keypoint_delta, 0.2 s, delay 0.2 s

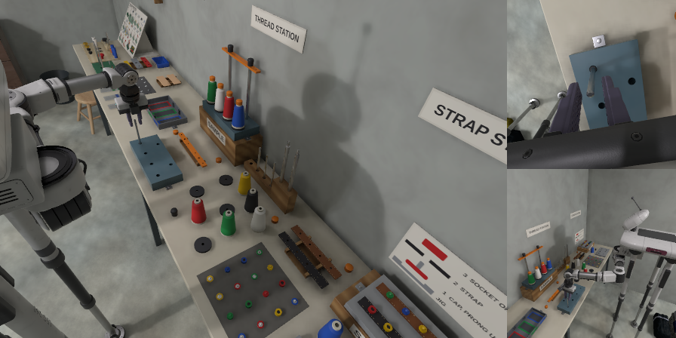R -442 679 1010, -9 99 14, 84 0 54, 26. Base. Camera 830, 5 67 74, 100 -8 0

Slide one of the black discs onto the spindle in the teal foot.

R518453483499500503499500503 B500500500
